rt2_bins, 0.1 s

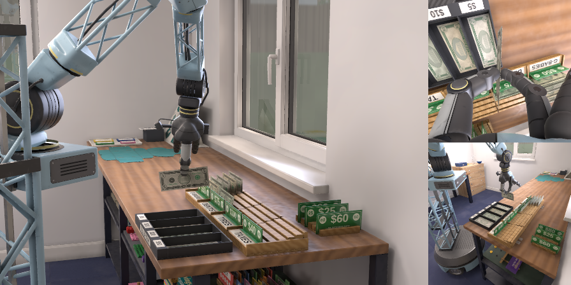R 577 -70 176, 11 20 -97, 77 60 21, 0, tips 0 -12 175, 30 125 157, 0 11 178, -30 125 157. Base. Camera -819 -1223 539, 79 59 -15, 60 -80 0

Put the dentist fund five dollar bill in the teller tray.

0 121 133 118 132 127 142 255 128 128 128 128 128 128 128 128 128 128 128 128 128 128 128
